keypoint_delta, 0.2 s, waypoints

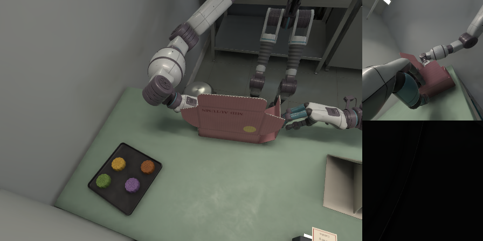R -16 737 496, 10 99 0, 98 -10 -15, 3, tips 22 46 152, 30 70 154, 6 69 153. L 299 704 428, -72 69 6, 69 73 -5, 30, tips 21 -33 154, 30 -83 154, 5 -84 154. Base. Camera 1654, -11 82 56, 99 14 0

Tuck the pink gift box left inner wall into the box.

R500508499504499501496500502t500525490i499481492m501492497 L458488502508508501491489502t501507499i500491500m500493500 B500500500
